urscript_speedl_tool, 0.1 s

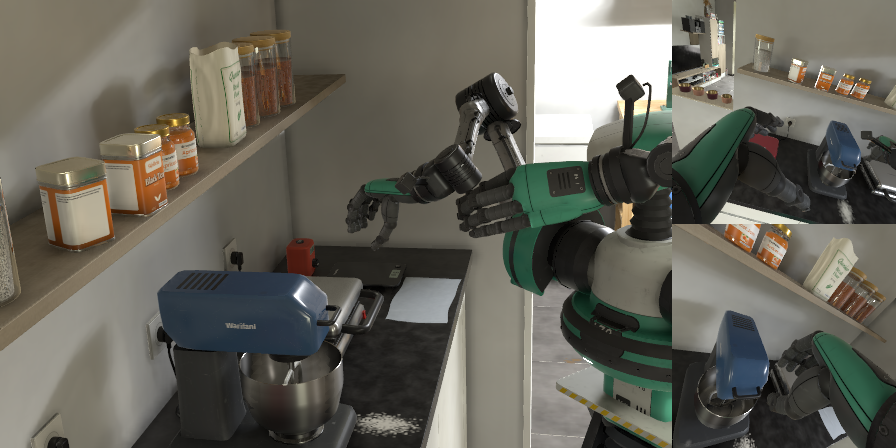R 21 506 1457, -39 90 17, -65 -40 65, 39, tips 15 19 125, 21 72 125, 4 74 125, -12 73 122, -27 75 109. L 197 345 1064, -31 59 75, 95 18 25, 96, tips 15 12 123, 21 -106 124, 4 -106 125, -13 -107 122, -28 -104 102. Camera 972, -2 32 95, 100 6 0

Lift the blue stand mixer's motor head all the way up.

speedl(in_tool([0.046, -0.033, 0.145, -0.33, -0.36, -0.41]), a=5) # right
rq_move(180) # right
set_thumb([0.000, 0.034, 0.000]) # right
set_index([0.000, -0.033, 0.000]) # right
set_middle([0.000, -0.018, 0.000]) # right
set_ring([0.000, -0.029, 0.000]) # right
set_little([0.000, 0.000, 0.000]) # right
speedl(in_tool([-0.003, -0.001, 0.002, 0.00, 0.00, 0.00]), a=5) # left
rq_move(0) # left
set_thumb([0.000, 0.000, 0.000]) # left
set_index([0.000, 0.000, 0.000]) # left
set_middle([0.000, 0.000, 0.000]) # left
set_ring([0.000, 0.000, 0.000]) # left
set_little([0.000, 0.000, 0.000]) # left
